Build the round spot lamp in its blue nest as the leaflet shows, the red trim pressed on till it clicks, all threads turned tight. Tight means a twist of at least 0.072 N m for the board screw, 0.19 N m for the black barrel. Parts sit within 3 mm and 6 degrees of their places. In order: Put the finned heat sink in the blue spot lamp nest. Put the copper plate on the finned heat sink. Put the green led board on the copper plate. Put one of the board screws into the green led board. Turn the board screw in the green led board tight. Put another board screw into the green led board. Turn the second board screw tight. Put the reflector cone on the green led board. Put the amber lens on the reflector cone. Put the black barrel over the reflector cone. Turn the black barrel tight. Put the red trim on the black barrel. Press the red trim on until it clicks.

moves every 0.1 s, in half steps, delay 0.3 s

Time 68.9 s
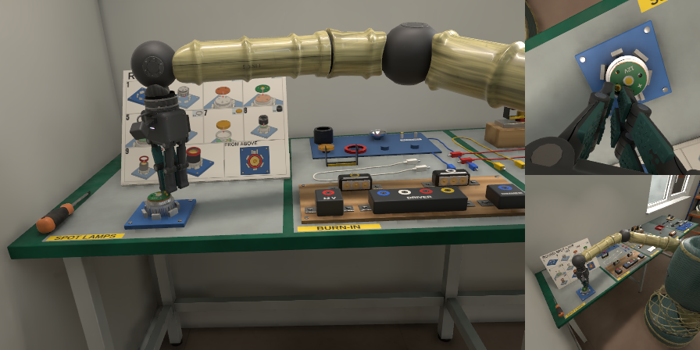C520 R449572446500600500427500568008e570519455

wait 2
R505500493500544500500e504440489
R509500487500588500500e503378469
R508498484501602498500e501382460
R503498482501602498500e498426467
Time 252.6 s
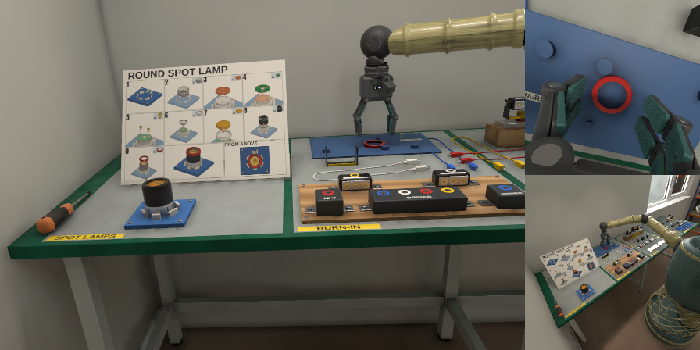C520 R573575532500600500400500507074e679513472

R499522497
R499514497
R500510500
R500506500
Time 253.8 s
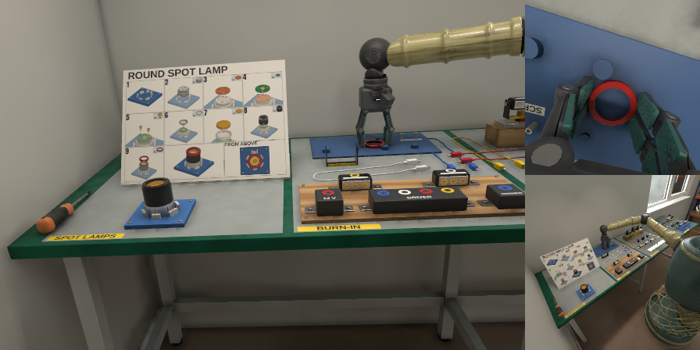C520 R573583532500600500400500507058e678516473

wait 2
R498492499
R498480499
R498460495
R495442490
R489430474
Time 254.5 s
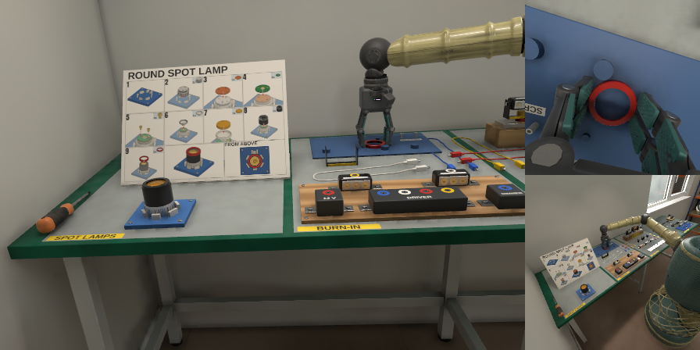C520 R573582532500600500400500507057e678515473

R477430453
R467442425
R456460404
R451480393
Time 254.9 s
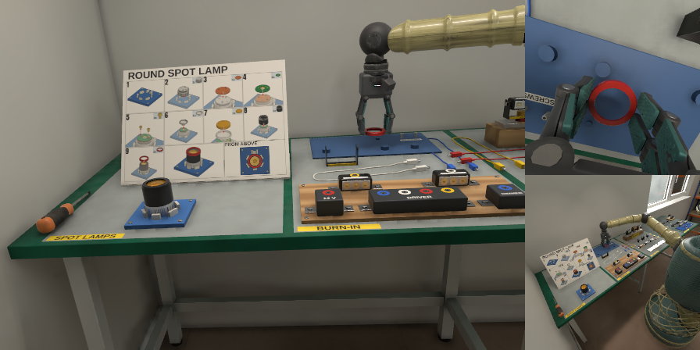C520 R572570528500600500400500507057e679509471

R446494391e482490502
R436500394e467492507
R426502403
R414500411
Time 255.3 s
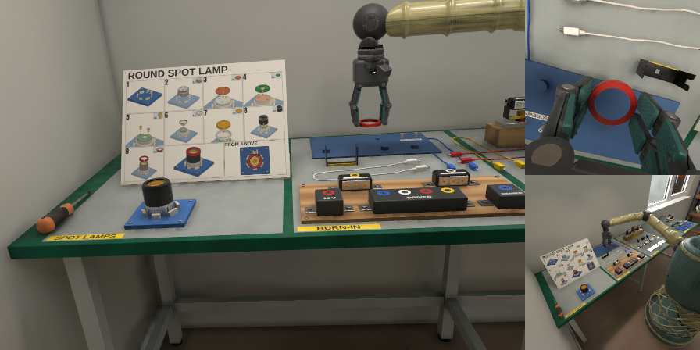C520 R561562504501600501400500507057e677505470

R405500418
R400500427
R395502434
R393500439e396492503
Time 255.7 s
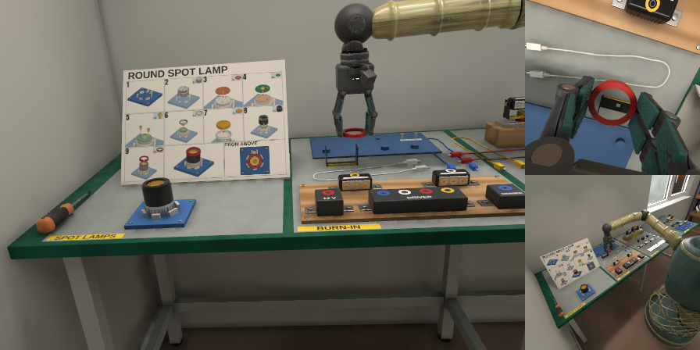C520 R545562486501600500400501507057e662500472

R389500444
R386500450
R388498452
R385498454
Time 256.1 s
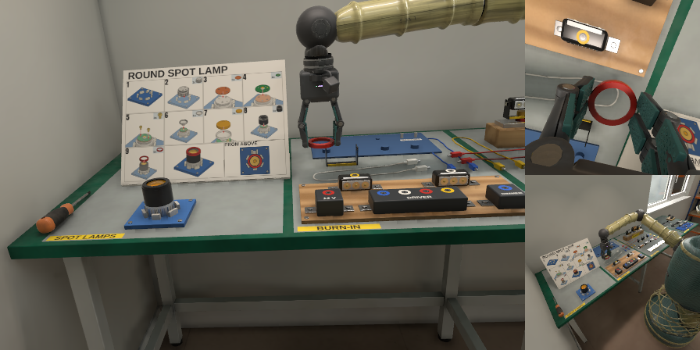C520 R522562472501600500400501507057e639497472

R384500457
R382500461
R382498461
R385498460
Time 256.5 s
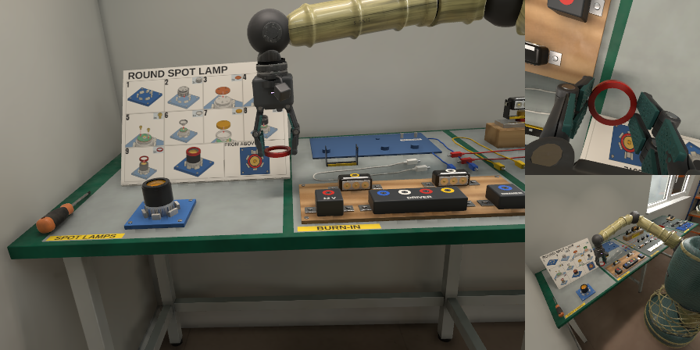C520 R497562461501600500400501507057e614496468

R385500460
R388500463
R393500465
R408502471
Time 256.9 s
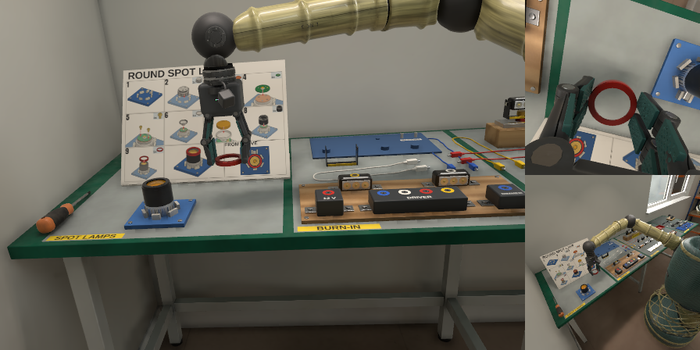C520 R471562452501600499400501507057e588497459

R421506476
R439508481
R454512485
R476508495
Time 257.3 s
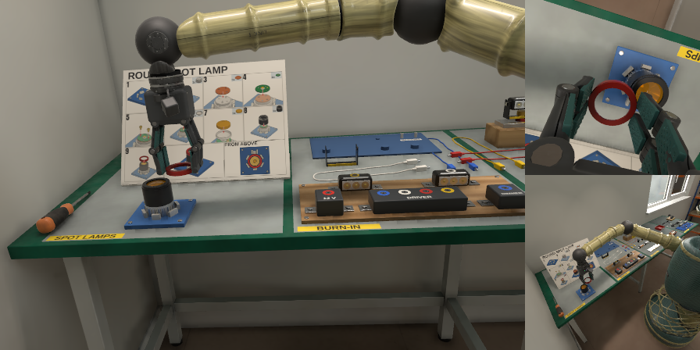C520 R450563444501600499400501507057e568501448

hold
R501498503
hold
hold
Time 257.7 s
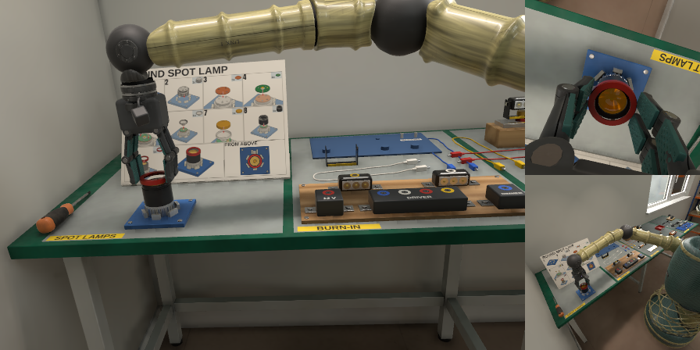C520 R441565442501600500400501507057e562503444

hold
R502500501
hold
R502500501
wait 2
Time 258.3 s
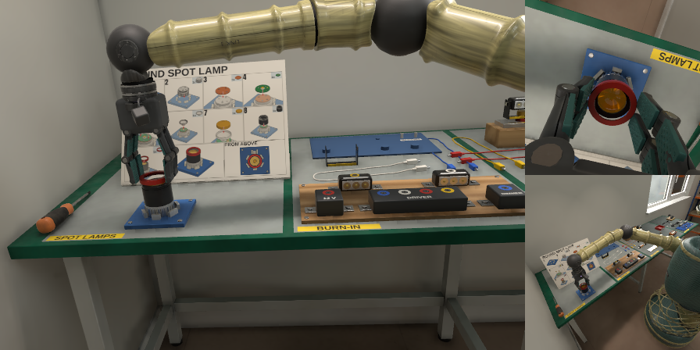C520 R442565442500600500400500507057e562503444

R500500500
hold
R498502499
R498504499
R500506500
R500508500
R500508500
R500506500
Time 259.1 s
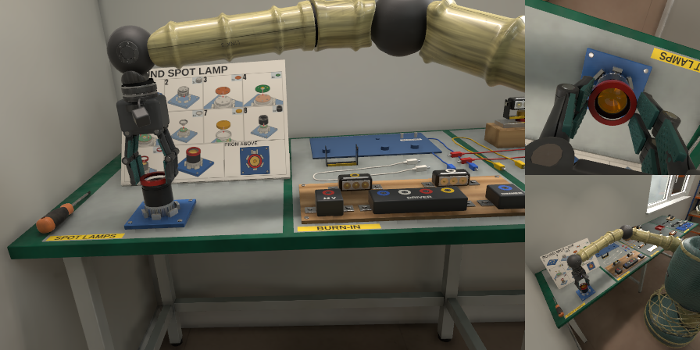C520 R441566442500600500400500507057e562504444

R500504500
R501502498500500500510
R501502498500500500508
hold
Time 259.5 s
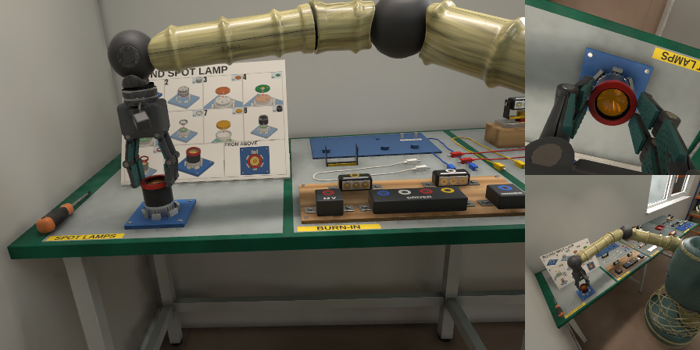C520 R441567442500600500400500507057e562505445

hold
hold
hold
hold
